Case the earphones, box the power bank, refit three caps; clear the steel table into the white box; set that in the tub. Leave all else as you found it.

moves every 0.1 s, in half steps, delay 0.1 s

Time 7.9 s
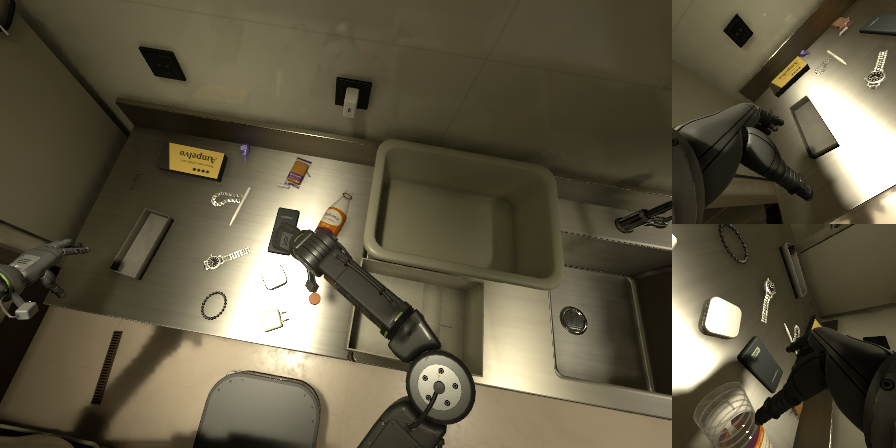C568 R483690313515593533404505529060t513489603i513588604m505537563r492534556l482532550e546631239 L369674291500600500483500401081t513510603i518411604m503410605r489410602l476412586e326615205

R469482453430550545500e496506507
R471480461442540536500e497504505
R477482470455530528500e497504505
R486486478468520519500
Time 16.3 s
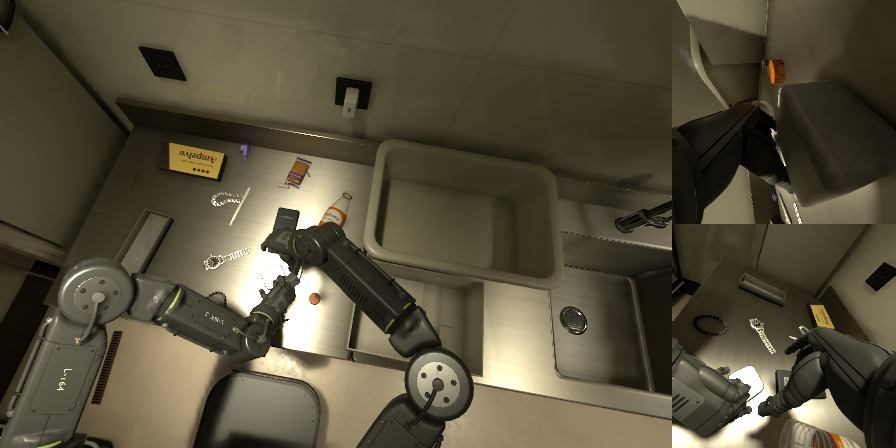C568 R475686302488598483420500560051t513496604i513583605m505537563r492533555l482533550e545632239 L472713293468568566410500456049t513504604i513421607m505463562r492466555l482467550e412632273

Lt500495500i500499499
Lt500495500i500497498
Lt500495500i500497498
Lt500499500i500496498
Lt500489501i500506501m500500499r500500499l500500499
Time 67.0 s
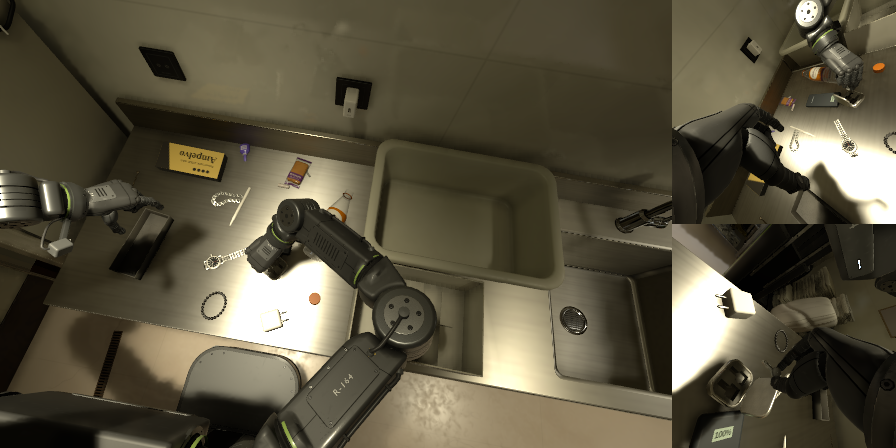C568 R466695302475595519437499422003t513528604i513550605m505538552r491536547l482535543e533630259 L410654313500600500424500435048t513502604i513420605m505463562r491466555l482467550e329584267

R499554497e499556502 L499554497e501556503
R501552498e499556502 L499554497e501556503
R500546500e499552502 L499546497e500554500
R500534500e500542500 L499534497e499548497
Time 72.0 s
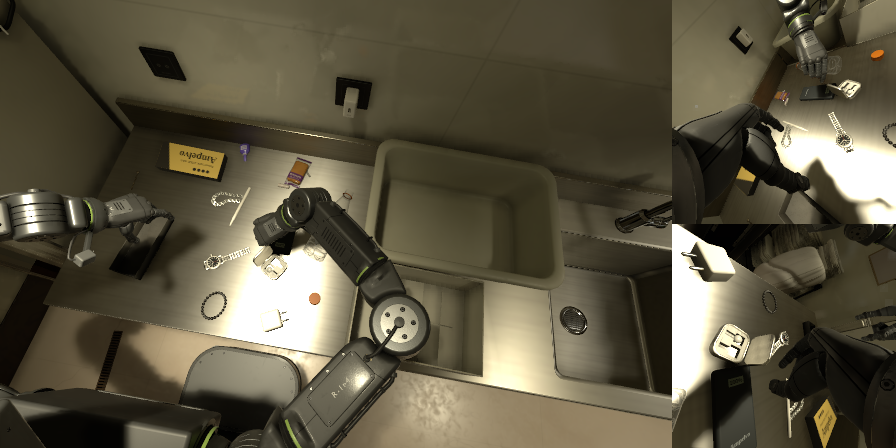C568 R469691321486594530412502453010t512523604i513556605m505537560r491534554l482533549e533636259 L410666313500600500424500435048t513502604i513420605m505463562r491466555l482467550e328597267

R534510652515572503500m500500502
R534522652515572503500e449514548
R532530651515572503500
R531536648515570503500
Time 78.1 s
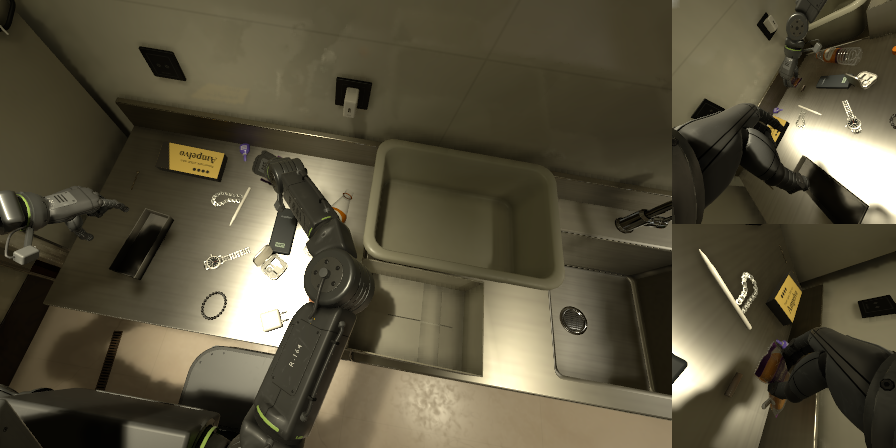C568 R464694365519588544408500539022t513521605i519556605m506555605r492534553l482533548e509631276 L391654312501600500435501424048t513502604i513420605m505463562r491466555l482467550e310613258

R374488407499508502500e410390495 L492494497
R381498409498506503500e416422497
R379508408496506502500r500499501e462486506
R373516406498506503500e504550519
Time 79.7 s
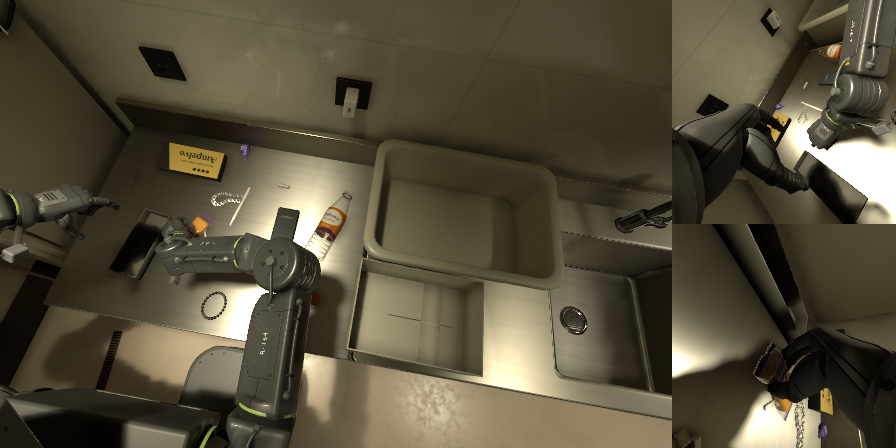C568 R410713328522588541413499549022t513521604i519556605m506555605r492534554l482533549e486640284 L389653312500600499436500423048t513502604i513420605m505463562r491466555l482467550e309615257

hold
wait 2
Rt500498500i501503500m500503500
Rt500493500i501509500m500510500r500500501l501500501
Rt500490500i501512500m500513500
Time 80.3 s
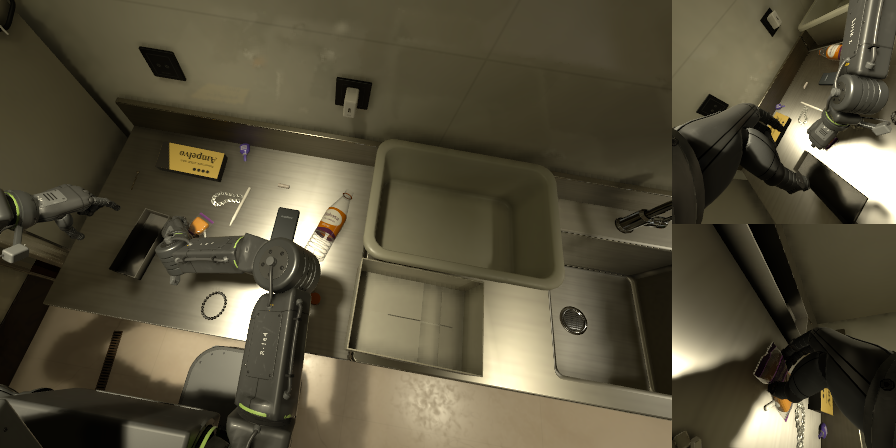C568 R410713328522588542413499549023t513520605i519556605m506555605r492534554l482533549e486640284 L389653312500600499436500423048t513502604i513420605m505463562r491466555l482467550e309615257

Rt500491500i500512500m500511500l500500501
Rt500495500i500510500
R503498499i500508500
hold
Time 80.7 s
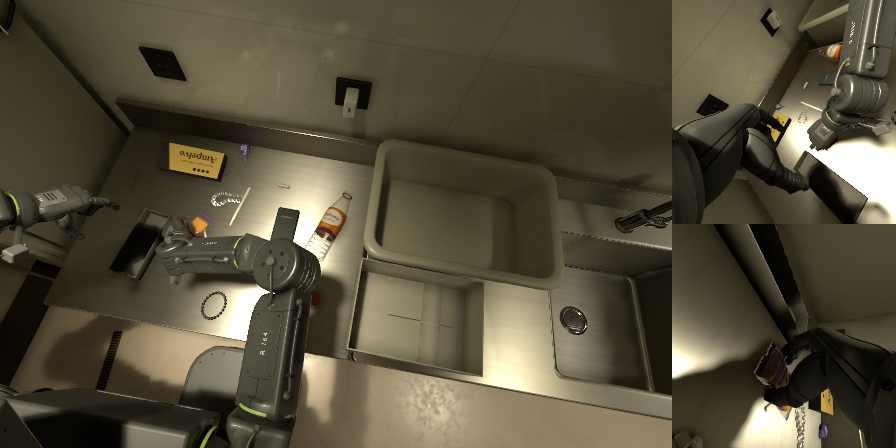C568 R410713328522588541413499549045t512510605i519567605m506568605r492534555l482533550e486640284 L389653312500600499436500423048t513502604i513420605m505463562r491466555l482467550e309615257

Ri501504500
Ri500499500
Ri500497500
Ri500496500
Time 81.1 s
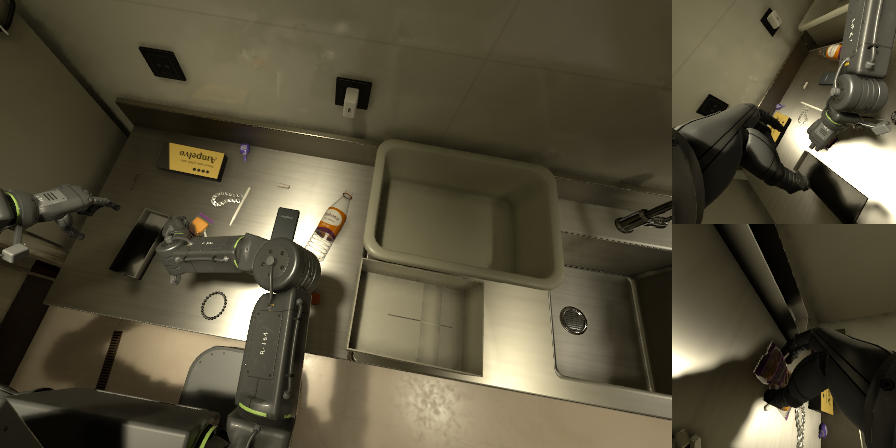C568 R410713328522588541413499549047t512510605i520571605m506569605r492534555l482533550e486640284 L389653312500600499436500423048t513502604i513420605m505463562r491466555l482467550e309615257

R501494496
R499482494
R500468493500498500500e498474499
R503458492500492500500e508462496
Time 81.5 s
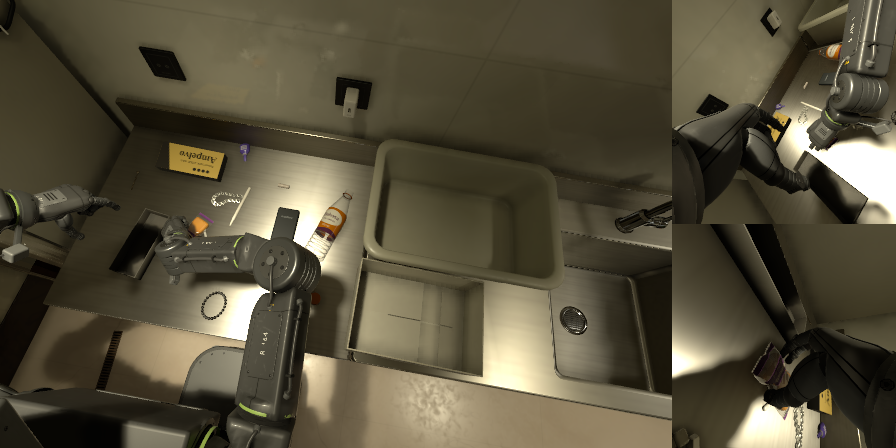C568 R410711327522588541413499549046t512510605i520569605m506569605r492534555l482533550e487638284 L389653312500600499436500423048t513502604i513420605m505463562r491466555l482467550e309615257

R508456491500484500500
R516466491498474499500
R520476492497466501500
R523486494496462499500e537476488
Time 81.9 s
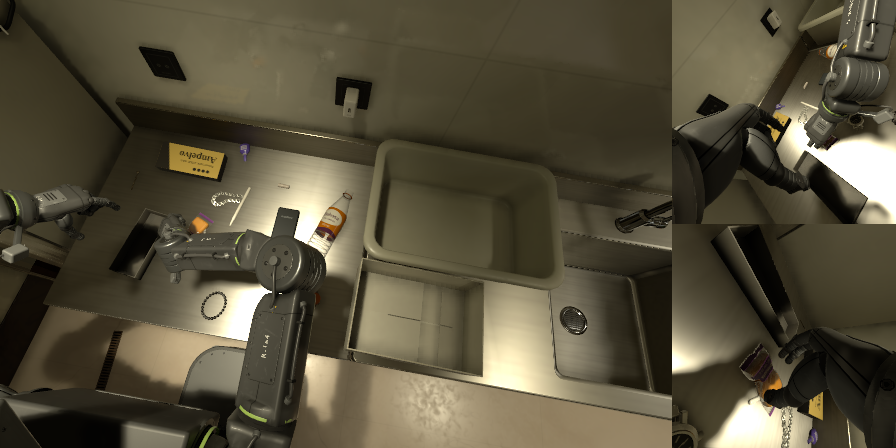C568 R411705326517588543408499538046t512510605i520569605m506569605r492534555l482533550e490632282 L389653312500600499436500423048t513502604i513420605m505463562r491466555l482467550e309615257

R525492495496460499500e538490489
R525492495496458499500e537488488
R527492496497458501500e532482488
R526492493497458501500e522476488
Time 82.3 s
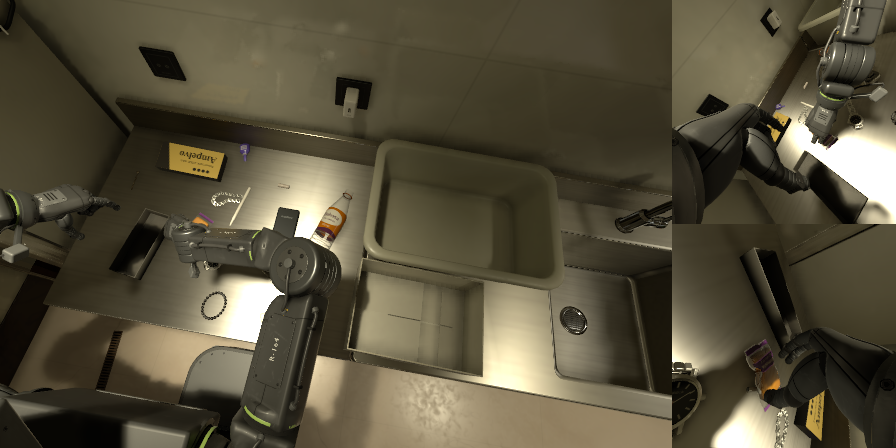C568 R415704326508590544401501516046t512510605i520569605m506569605r492534555l482533550e496630280 L389653312500600499436500423048t513502604i513420605m505463562r491466555l482467550e309615257

R526492493497460501500e517476489
R526492498497460501500
R526492498497460501500
R524492497499458502500
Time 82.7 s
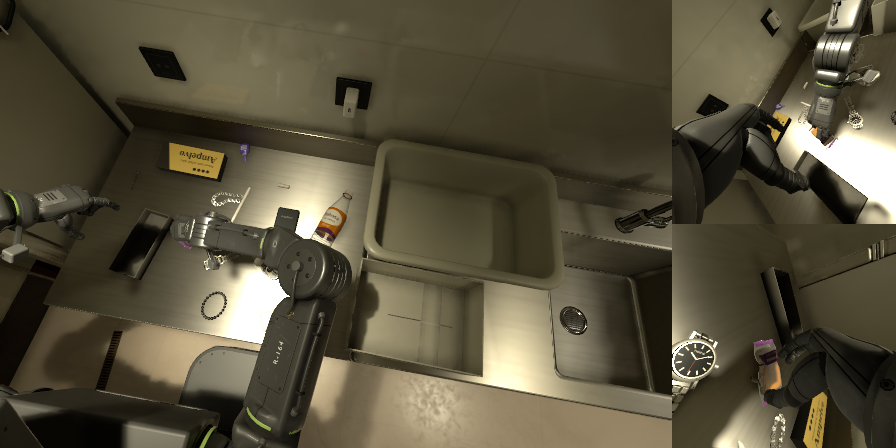C568 R418703325498590543400501494046t512510605i520569605m506569605r492534555l482533550e500628279 L389653312500600499436500423048t513502604i513420605m505463562r491466555l482467550e309615257

R523492494497460501500
R518494495499470502500
R511496495
hold
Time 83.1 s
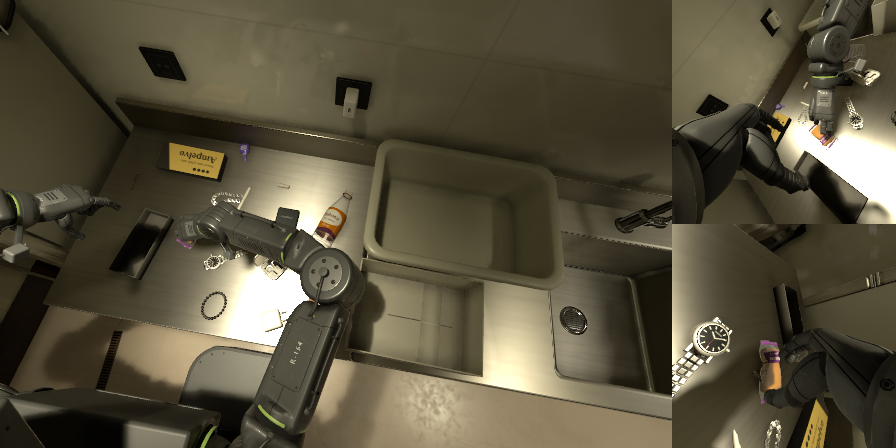C568 R421702325490591541403500476046t512510605i520569605m506569605r492534555l482533550e507638278 L389653312500600499436500423048t513502604i513420605m505463562r491466555l482467550e309615257

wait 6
R502498497
hold
hold
hold
hold
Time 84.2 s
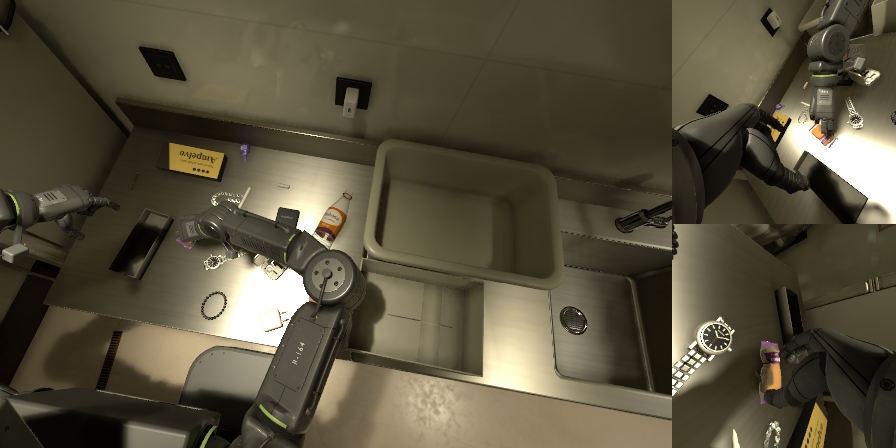C568 R421702325490591541403500475046t512510605i520569605m506569605r492534555l482533550e507638278 L389653312500600499436500423048t513502604i513420605m505463562r491466555l482467550e309615257

Rt500497500i499503501m499495498
Rt500491501i497510501m499482490
Rt500484500i494516500m499472474
Rt500483498i494516498m500474464
hold
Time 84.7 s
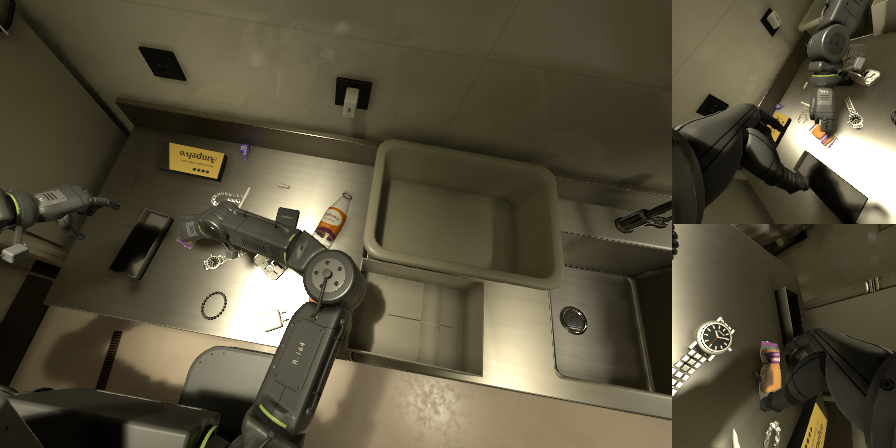C568 R421702325490591541403500475055t512496605i515585605m504541580r492534555l482533550e507638278 L389653312500600499436500423048t513502604i513420605m505463562r491466555l482467550e309615257

hold
Rm501498494
Rm500500496
Rm500501496
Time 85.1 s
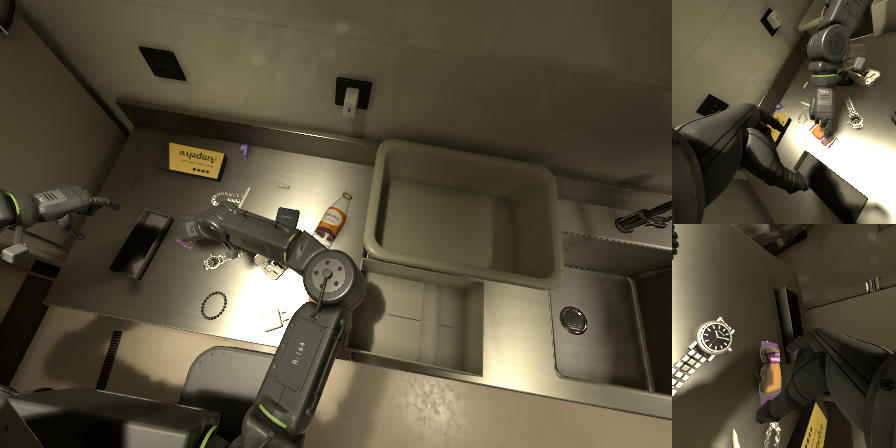C568 R421702325490591541403500475059t512490603i513589604m505536565r492534555l482533550e507638278 L389653312500600499436500423048t513502604i513420605m505463562r491466555l482467550e309615257

Rm500501498
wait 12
Rt500509502i499497501 L512516515498500496500t500495500i500504500e506510521
Rt500514501i499492501 L522536532494502491500t500489500i500509500e515512536
Rt500516501i500488501 L537566556486506486500t500486500i500512500e525522560
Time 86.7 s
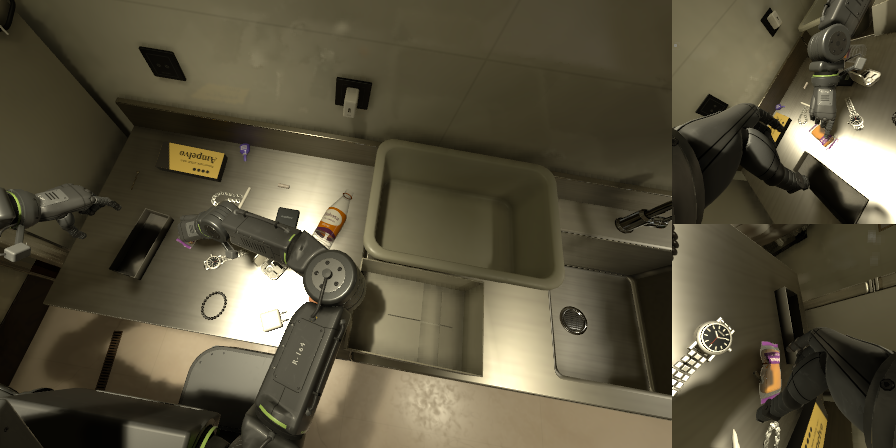C568 R421702325490591541403500475055t512494604i513587604m505537562r492534555l482533550e507638278 L390654313501600499436500423045t513500604i513422605m505463562r491466555l482467550e309616258

Rt500512500i500488500 L548588573482508481500t500487500i500512500e537528575
Rt500512500i500489500 L557606581478510476500t500489500i500512500
Rt500514500i500488500 L558618582477508473500t500490500i500512500
Rt500513500i500487500 L559626578477508473500t500492500i500510500
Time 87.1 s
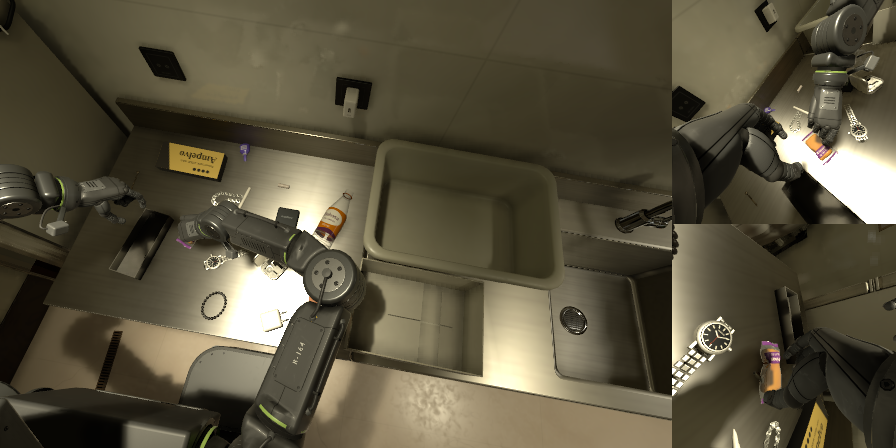C568 R421702325490591541403500475031t512511604i512572605m505537562r492534555l482533550e507638278 L398668324511599487432498426022t513485604i513437605m505463562r491466555l482467550e314619268

Rt500510500i500488500 L557632569477508473500t500493500i500505500
Rt500508500i500488500 L553636557479508474500t500498500i500503500
Rt501501499i501496499 L546638543481508475500t500497500e553596564
Rt500499500i500498500 L537620524483506479500t500497499i500506498
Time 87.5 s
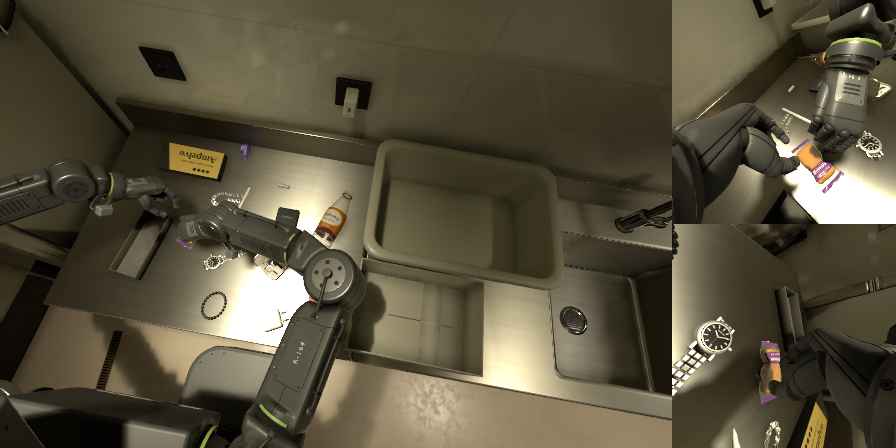C568 R421702325490591541403500475010t513524604i513556605m505537562r492534555l482533550e507638278 L408692335525593472428498431011t513478604i513445606m505463562r491466555l482467550e325633285

Rt500499500i500499500 L525596509488504482500t501486496i502516495m500500498r500500498l500500499
Rt500504499i500494499m500500499l500500499 L517566499493502488500t500498500i500503500m500501500r501500500l500500501
Rt500501500i500499500m500499500l501500500 L512542493t500491498i501508498m500500499r500500499l500500499
Rt500501500i500499500m500500501 L510528492t499506502i498490502m500500501r500500501l500500501
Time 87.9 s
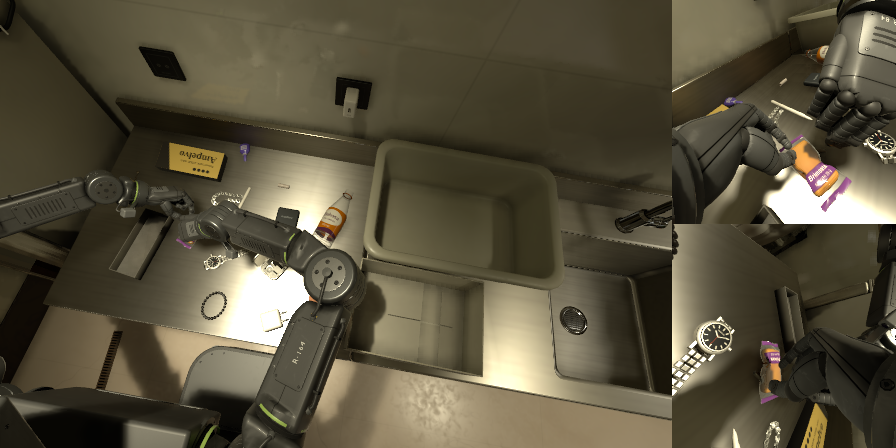C568 R421702325490591541403500475008t513524604i513553605m505537562r492534555l482533550e507638278 L411704337531589466426500432000t513471603i514454604m505463562r492466555l482467550e328642288

Rt500504499i500497499m500500499r500500499l500500499 L509522489
Rt500500501i500501500m500501500r499500500l500499500 L509520489500500500500i499491502
Rt500503499i500497499l500499500 L508518488
Rt500499501i500501501m500500501r500500501l500500501 L508518488
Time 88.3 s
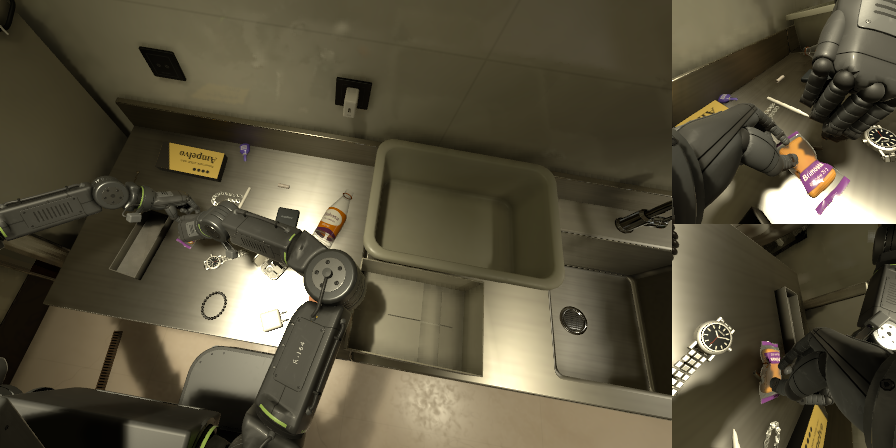C568 R421702325490591541403500475007t513525604i513553605m505537562r492533555l482533549e507638278 L412708335532588466426500432008t512475604i513446605m506463562r492466555l482467550e328645288

Rt500502500i500499500 L507518490t500501500
Rt501506499i501495499m500500498r500501499l500501499
Rt500501500i500499500m499500500r500501500l501500500
Rt500498501i500501501m500500501l501500500
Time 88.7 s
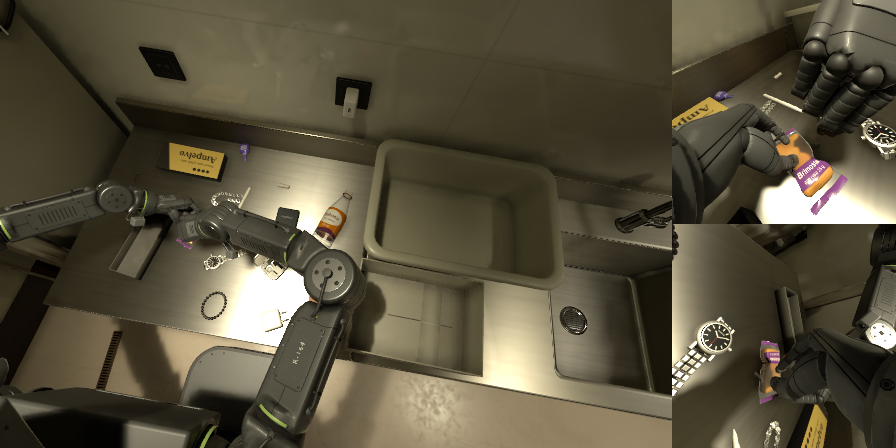C568 R421702325490591541403500475001t513529604i514550604m505537561r492534555l482533550e507638278 L413710334532588466426500432008t513475604i513446605m506463562r492466555l482467550e329646289

Ri499503501m500500501r500500501l500500501 L502502497
Li499500500
Lt500501501
L502500497
hold
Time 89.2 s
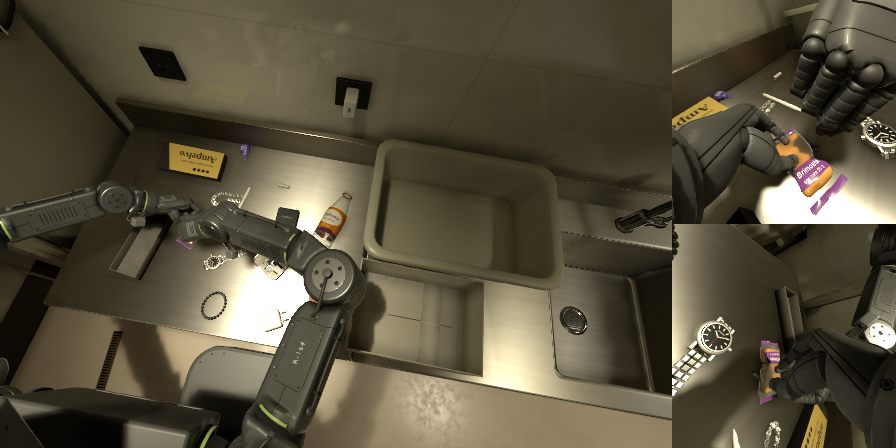C568 R421702325490591541403500475007t513525605i513553605m505537562r492534556l482533550e507638278 L413711334532588466426500432009t513476604i513446605m506463562r492466555l482467550e329646289

R502504497 Lt500501500
R501524496e492510504
R499548494 Lt500502500
R496560502 Li500499500
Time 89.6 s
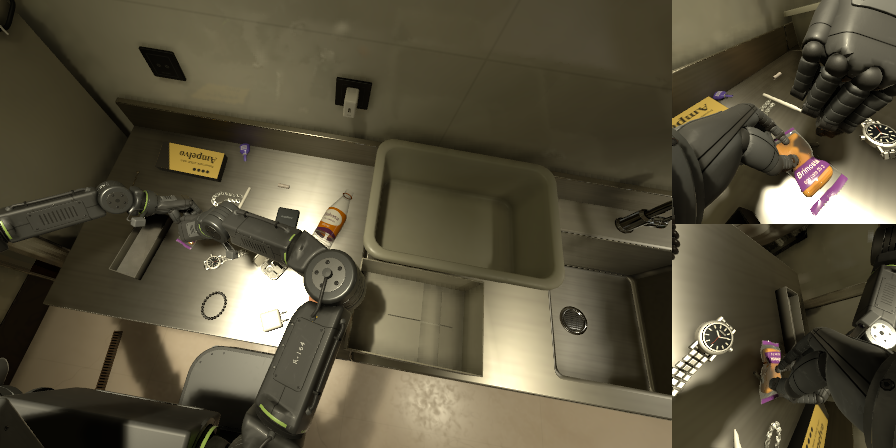C568 R421704325490591541403500475007t513525605i513553605m505537562r492534556l482533550e507639278 L413711334532588466426500432009t513476605i513446605m506463562r492466555l482467550e329646289

R496562509
R498544511500500500500
hold
hold
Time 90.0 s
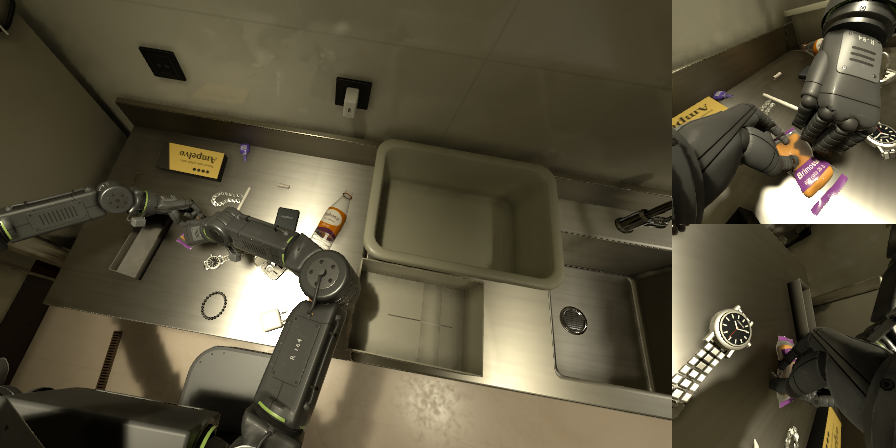C568 R420713326490591541403500475007t513525605i513553605m505537562r492534556l482533550e505644279 L413711334532588466426500432009t513476605i513446605m506463562r492466555l482467550e329646289

R501502498t500500499 Li499499501
hold
hold
Rt500503500i500498500
Rt500504500i500496500 Lt500501500
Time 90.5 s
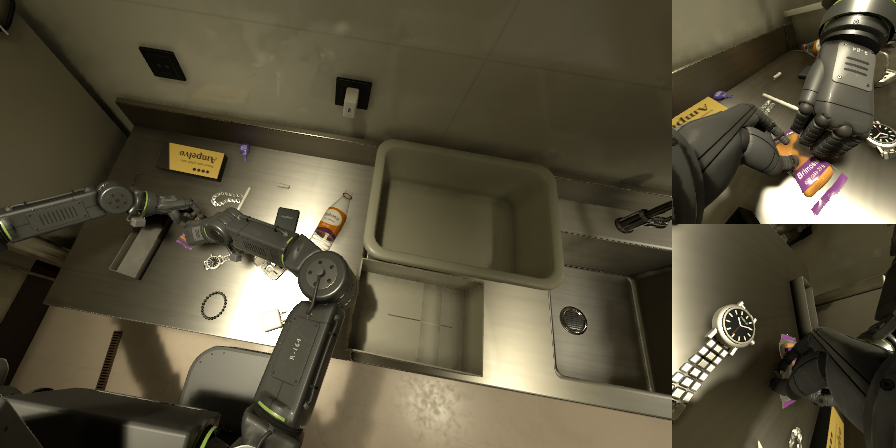C568 R420713326490591541403500475006t512525604i513552605m505537562r492534556l482533550e505645279 L413711334532588466426500432010t513476605i512445606m506463562r492466555l482467550e329646289

hold
Rt500504500i500495500
Rt500503500i501494500 Lt500501500i500500499
Rt500503500i501494500 Lt501500500
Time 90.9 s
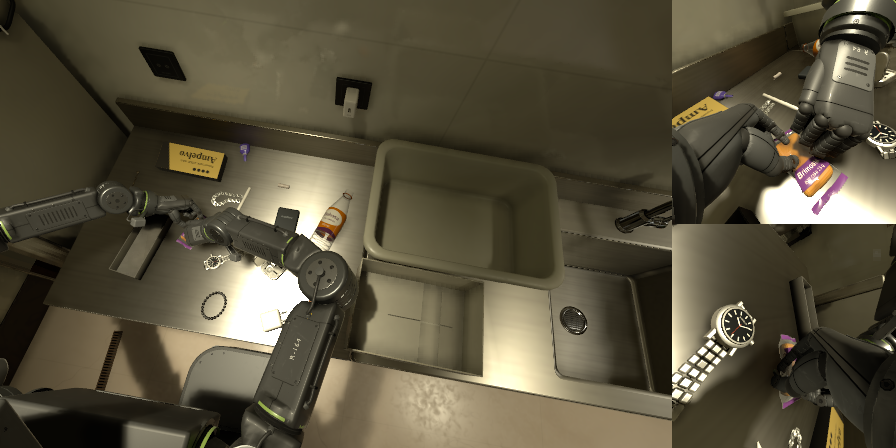C568 R420713326490591541403500475001t513530604i513550606m505537562r492534556l482533550e505645279 L413711334532588466426500432010t513476604i512445606m506463562r492466555l482467550e329646289

Rt500504500i501493499 Lt501500500
Ri501492498 Lt500500501
Rt500501500i501494499 Lt499500500
Rt501505498i502490497m500500499r500500499l500500499
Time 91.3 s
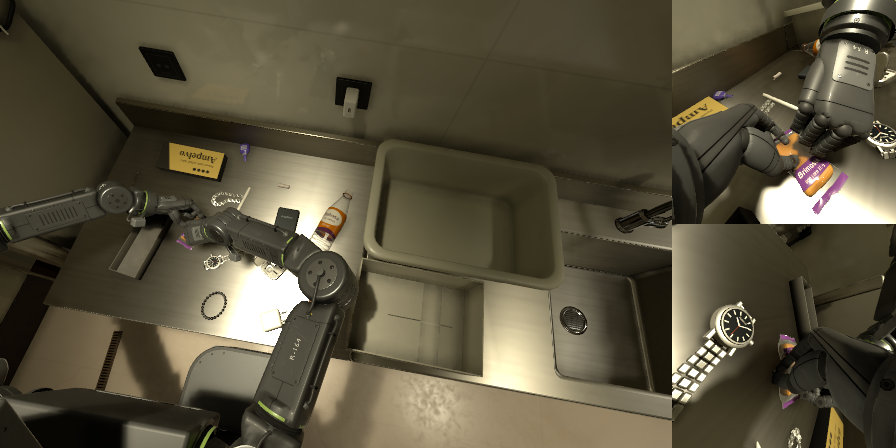C568 R420713326489591541403500475000t512532605i513547606m505537562r492534556l482533550e505645279 L413711334532588466426500432009t513476605i513445605m506463562r492466555l482467550e329646289

Rt501510496i502485495m500500497r500500497l500500498
Rt501513496i503483494l501500498
Rt501512496m500500497l501500498
Rm500500497r500500498l501500498
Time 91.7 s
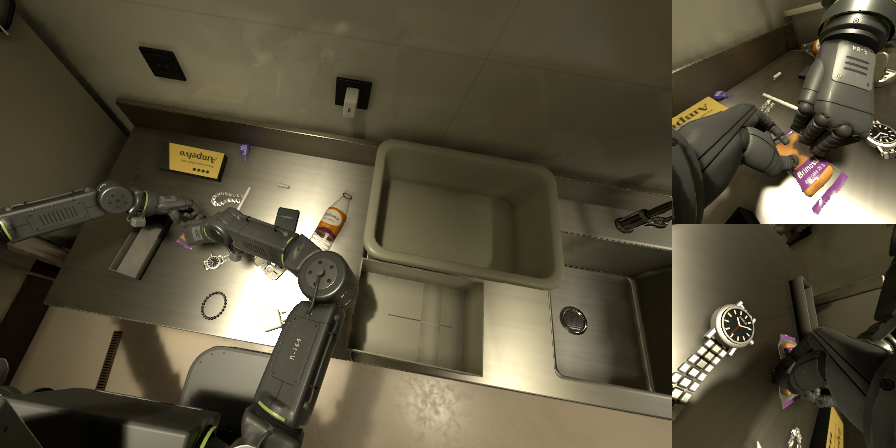C568 R420713326490591541403500475000t512532604i514544606m505537560r492534553l482533549e505645279 L413711334532588466426500432009t513476604i513445605m506463562r492466555l482467550e329646289

Rt502507498i501491497r500500498l500500498
Rt504508498i501492497m500500497r500500498l500500498
Rr500501498 Li500500501
Rt504508498m500500499l500501499
hold
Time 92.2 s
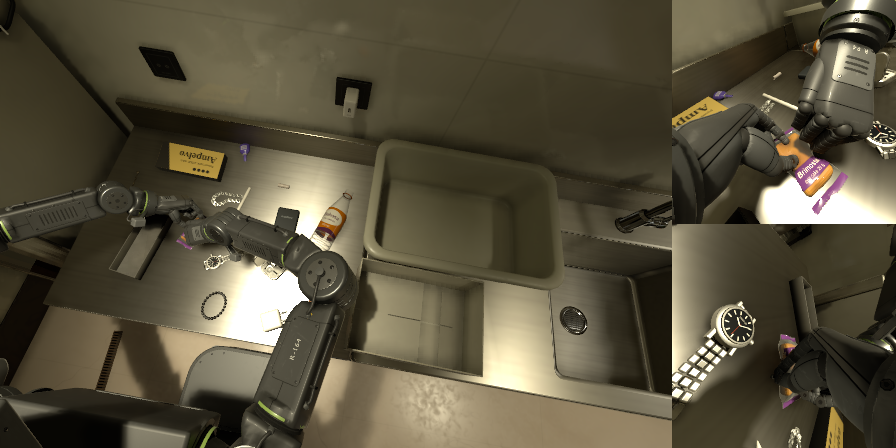C568 R420713326490591541403500475000t509534604i514541605m505537556r492535550l482534546e505645279 L413711334532588466426500432009t513476604i513445606m506463562r492466555l482467550e329646289

hold
R502504497
R503504495 Lt500501501
hold
R504502493m500500501
R504502493 Lt500501500i500499499
R504502491
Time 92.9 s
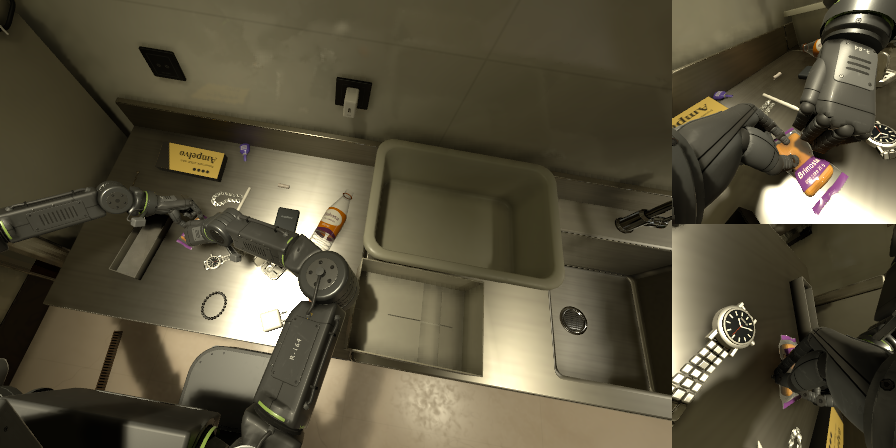C568 R420713326490591541403500475000t509535604i514541605m505537556r492535550l482534545e505645279 L413711334532588466426500432009t513476605i513446606m506463562r492466555l482467550e329646289

hold
R503502492
R503502492
R504502491
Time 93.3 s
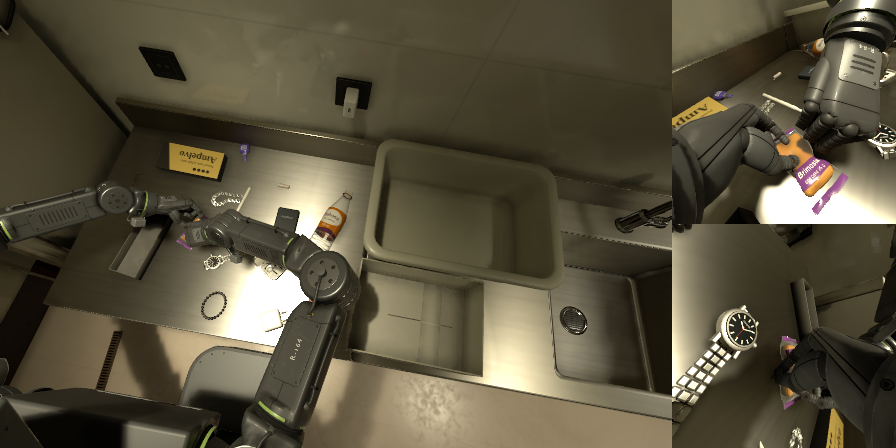C568 R421713325490590541403500475000t508535604i514541605m505537557r492535550l482534545e506644279 L413711334532588466426500432009t513476605i513445605m506463562r492466555l482467550e329646289

hold
R504502491
Li499499501
R503502492
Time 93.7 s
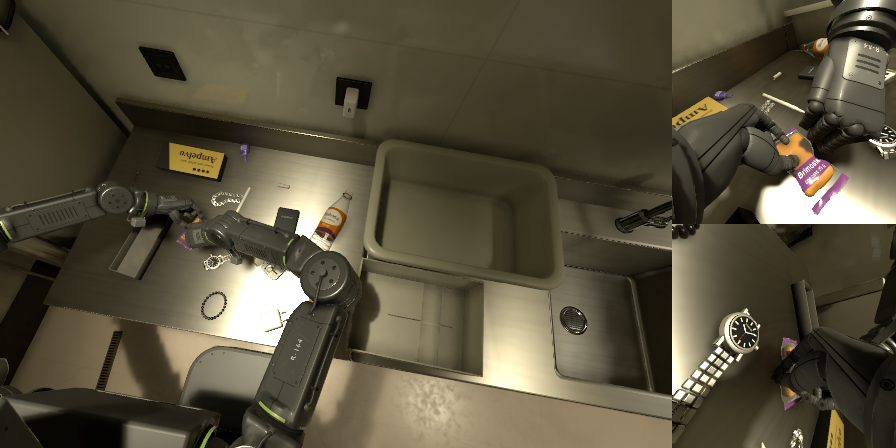C568 R421713324490591541403500475000t508535604i514541605m505537557r492535550l482534545e506644278 L413711334532588466426500432009t513476605i513445605m506463562r492466555l482467550e329646289

R504502493
R506502492 Lt499501499
R506502492
R504502491 Li500501500
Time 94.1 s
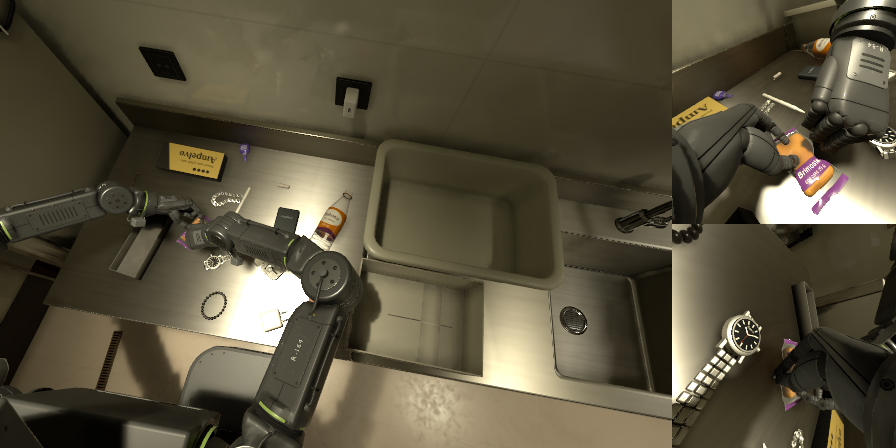C568 R421713324490590541403500475000t508535604i514541605m505537557r492535550l482534545e506644278 L413711334532588466426500432009t513476605i512445606m506463562r492466555l482467550e329646289

R504502491t505509497i502491496m500500499
R504502491t505510497i502489496r500501499l500500499
R504502491t506511497i502488495m500500498 Lt499500501i500499500
Rt506512496r500501498l500500498
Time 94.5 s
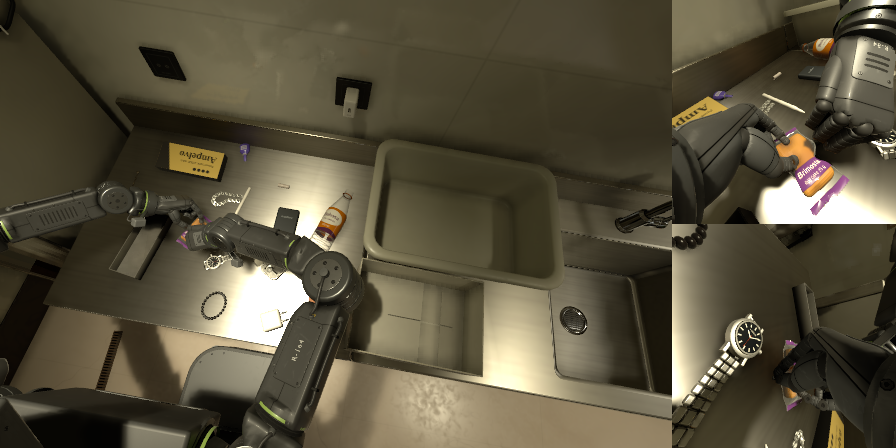C568 R422713323490590541403500475000t508536604i516540605m505537556r492535549l482534545e507643278 L413711334532588466426500432009t513477604i513446606m506463562r492466555l482467550e329646289

R504502491m500500498l500501498
R506502492t506513496i502488494m500501498r499500498
R506502492
R503502492
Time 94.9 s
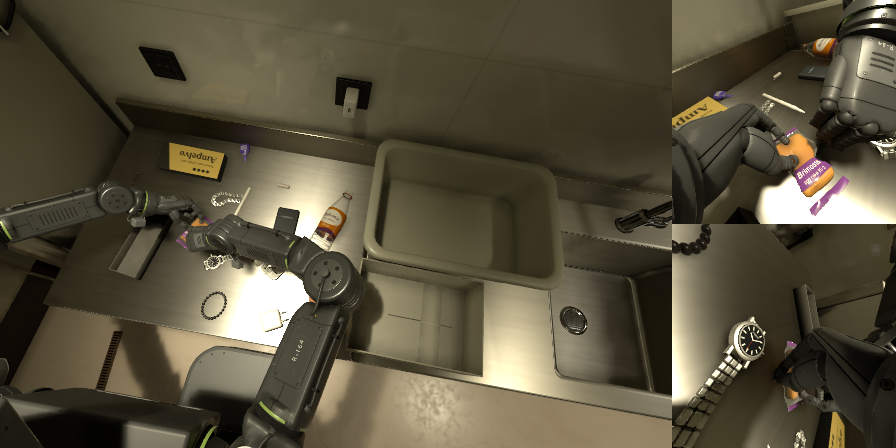C568 R422713322490591541403500475000t507536604i515539604m505537554r492536548l482535543e507643278 L413711334532588466426500432009t513476605i513446606m506463562r492466555l482467550e329646289

R503502492e500498500
R503502492e500498500
R504500491r500501500e500496500
hold
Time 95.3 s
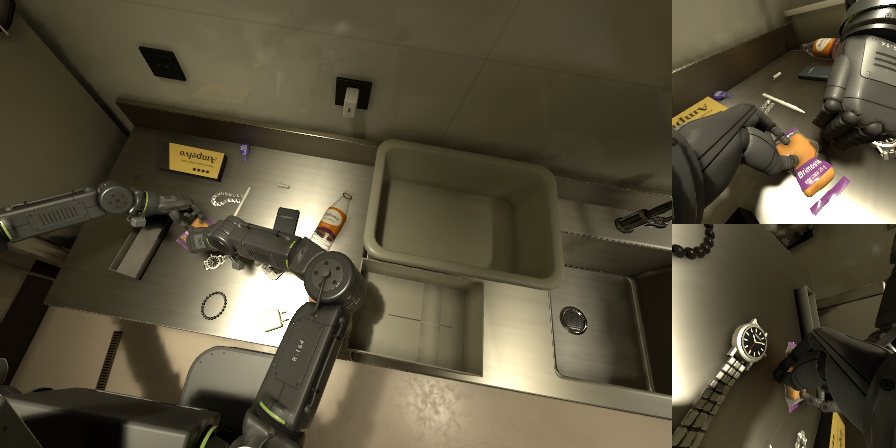C568 R422714321490591541403500475000t506537604i515537603m505538553r491536547l482535543e508642278 L413711334532588466426500432009t513476605i513446606m506463562r492466555l482467550e329646289

R503500492
hold
hold
Li499499500
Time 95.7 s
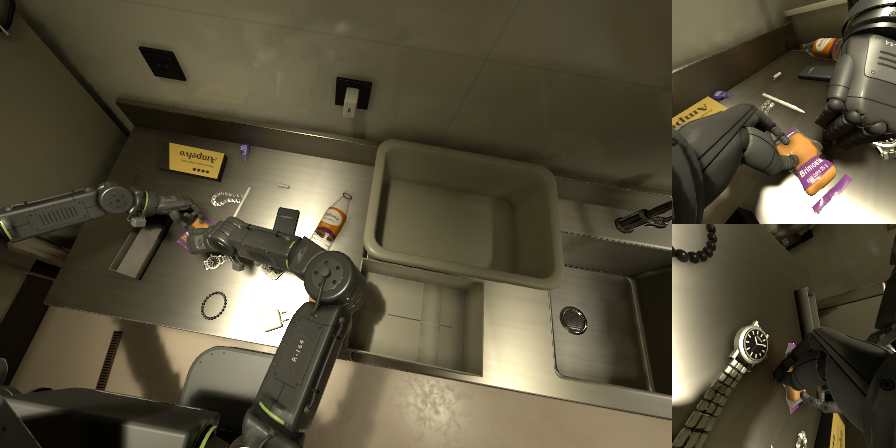C568 R423714320490591541403500475000t505537603i515537603m505538553r491536547l482535543e508641278 L413711334532588466426500432009t513476605i513446605m506463562r492466555l482467550e329646289

hold
Li499498499
hold
L501500498
L501502498
